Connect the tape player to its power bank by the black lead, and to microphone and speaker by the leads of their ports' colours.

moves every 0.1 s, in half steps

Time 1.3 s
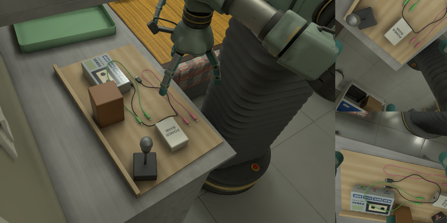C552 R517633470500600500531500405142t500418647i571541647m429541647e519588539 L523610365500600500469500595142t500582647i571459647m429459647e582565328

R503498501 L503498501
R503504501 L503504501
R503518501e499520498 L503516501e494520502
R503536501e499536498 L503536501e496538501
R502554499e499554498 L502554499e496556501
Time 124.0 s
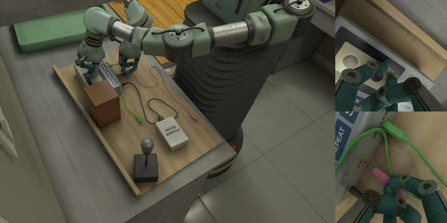C552 R473691449473594482577533554012t500529602i507501642m494501643e461606516 L442679429475597495405474481023t500472602i512493647m486493647e522618406

R493500494
R491500493
R491498493
R493498494
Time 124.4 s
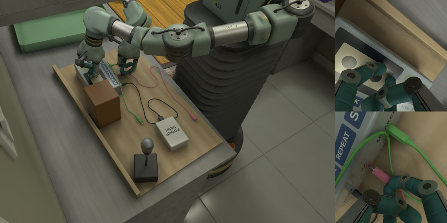C552 R472692448472594481577534554012t500529602i506501642m494501643e461606516 L442678429475597495405474481025t500472602i512490647m486490647e522618406

R493498494 L506516500500500500500
hold
R496498495
hold
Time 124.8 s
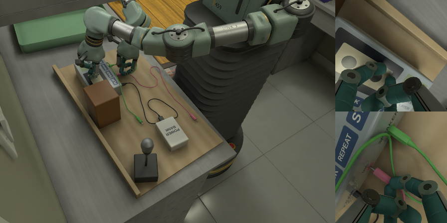C552 R471692447472594481577533554012t500529602i506503643m494502643e461606516 L442678429474596495405474482024t500472602i512490648m486491647e522618406

hold
hold
hold
R496498495 L507520501
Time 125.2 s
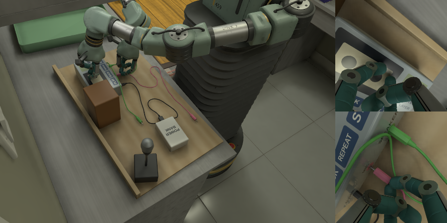C552 R471692447472594481577533554012t500529602i506503643m494502643e461606516 L442678429474596494405473482024t500472602i512490648m486491647e522618405

R493498492 L510524503
R489496489
R485494489 L512524504
R482494488 L512522504i501501499m500500499
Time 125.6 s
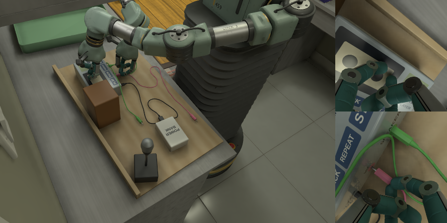C552 R470692446473594481577533554013t500529602i506505643m493504644e461606515 L442679429474596494405473482023t500472602i513493647m487493647e522618405

R480492487 L513522506
R479492485499502503500 L513520506i501497499m499497500
R481492484 L510516504i500491501m498492502
R478492483m512493492 L510514504i499485503m497486504
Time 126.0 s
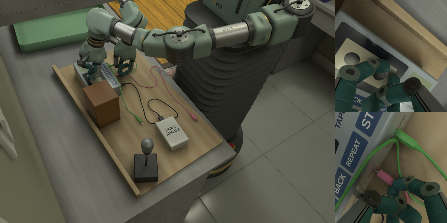C552 R468691445473594482578533554017t500529602i506508644m494508644e461606515 L443680429474596494405473482021t500472602i515498644m488498644e523619405

R475492482499500503500i488491492m512491492 Li498481505m495480506
R475490480i488489491 L513514506
R475490480i488487491 L514514507
R472490479i488489491m513490491 L516518507
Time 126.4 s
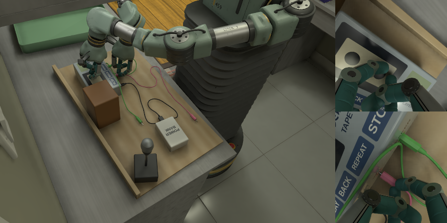C552 R467691445474595483578532554021t500529602i507512645m493511645e461605514 L443679429473596494406472482021t500472602i513495646m489493645e523619404

R470492478t500500501 L516518509t500500498i501495501m496498502
R472492479 Lt500500499i502493502m494497503
R478494483 L511518506i502490502m491495504
R490498491 L503514503i502483504m489488506
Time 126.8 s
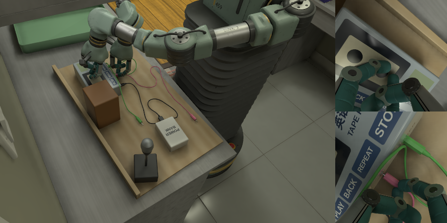C552 R466690444474595483578531554026t500529603i507516645m493515645e461605514 L444680430473596494406473482019t500472601i513498645m489498644e523619403

R502502499 L497512499t500500501i503478505m486483507
R514506507 L492506497i505476506m485479507
R522506513e501504502 L493502494
R522506513 L497504497
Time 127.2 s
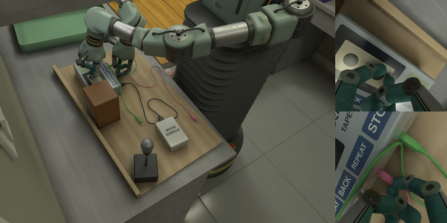C552 R467691445473594482578533554016t500529602i508507644m494506644e461606515 L442678429474596494405473482024t500472602i511490647m488489646e522618405

R520504511
hold
R513500506i487498493m512499493
Ri488500494m513501494
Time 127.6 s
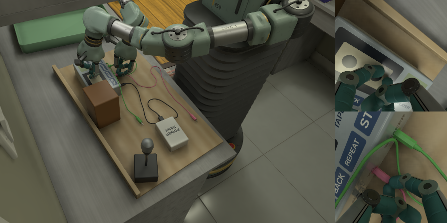C552 R469691446472594481577534553012t500529602i507501643m494500643e461606515 L441678429474596495405474482028t500471602i510485647m487485647e522617405

hold
hold
R499498498m512502494 L512518504
R493496494 L512524504
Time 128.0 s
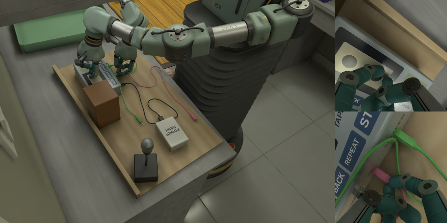C552 R469691446472594481577534553012t500529603i507501643m494500643e461606515 L441678429474596494405473482028t500471602i510486647m487486647e522617405

R487494490 L515526505
R485494489 L516526507
R484494487 L516524507
R481494486 L514524507
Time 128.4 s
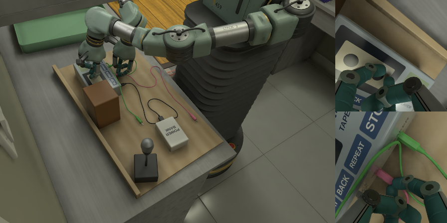C552 R468691445472594482578533553015t500529602i507507644m494506644e461605515 L442678429473596494406473482025t500471602i511489647m487489646e523618405

R481494484 L516522509i505507500m499507500
R478494483 L516522509i507509499m499509500
R477494481 L514520509i509510499m498510500
R475494480 L509516505i508503502m494503503
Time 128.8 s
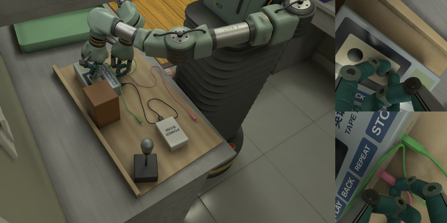C552 R466690444473595482578532554020t500529603i507512644m494511645e461605514 L445680430474597494405474482019t500472602i515501644m491501643e523619404

R472494479i488489492m512491492 L505512502i506495505m490494506
R475492480t500500499 L506510504i501485506m486483508
R472492479i488489492 L508510503
R472492479m512489492 L511512506
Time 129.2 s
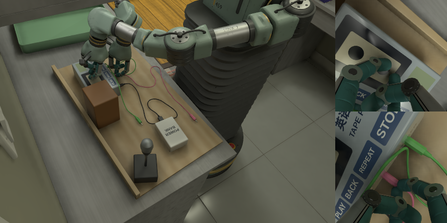C552 R464690443474595483578531554025t500529602i507516645m494515645e461605513 L444679430473596494406473482021t500472602i515500645m489499645e523619403

Lt500500499i497488502m497490502
L510514504i496482502m496484503
R493498492 L503516501i497481502m495477502
R508504503 L496514495i500480503m492475503
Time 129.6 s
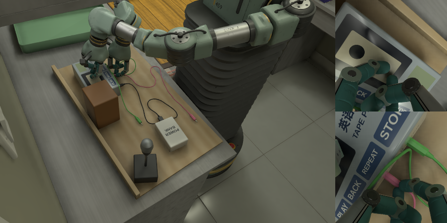C552 R464690442474595483578531554027t500529602i508517645m494516645e461605513 L444679430473596494406472482021t500472601i513495645m488493645e523619403

R520508511 L491508493t500500501i502478503m490474504
R528510517e499506509 L490504491i503478504m492477505
R528508517 L495504493
R525504514
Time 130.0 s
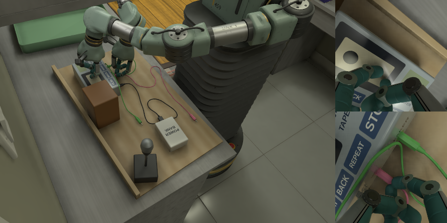C552 R467691444472594481578534553014t500529602i508505643m494504643e461605514 L441678429474596495405473482031t500471602i511484646m486482646e522617405

R519502510i488498494m512499494
Ri488501494m512502494 Li504514499m501516500
Li504518498m503522499
Ri488503495m511503495 Li502519498m502521500
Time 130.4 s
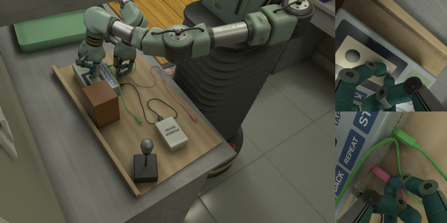C552 R468691445471594481577534553012t500529602i507502643m495502643e461606515 L442679429475597495405475481024t500471602i513491646m488489646e522618405

Li503517497m502521498
Rt500500501 Li500502500m499513499
Ri506504501m491505502 Li500494501m496501501
Ri510506500m488507503 Li498489502m497489502
